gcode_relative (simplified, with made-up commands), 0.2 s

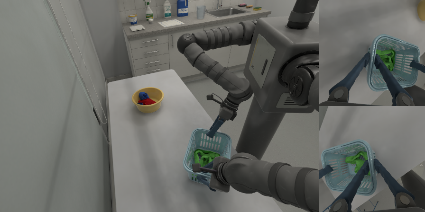R 275 120 861, 40 20 -89, -23 -92 -31, 9. L 331 337 861, 34 -39 -86, -23 -92 33, 9. Camera 403 682 1505, 15 -76 -64, -99 -12 -8

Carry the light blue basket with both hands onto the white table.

T1 G91 G1 X0.1 Y-0.1 Z0.0 A0.2 B0.3 C0.0 S49.2
T2 G91 G1 X0.0 Y0.0 Z0.0 A0.0 B0.0 C0.0 S49.6
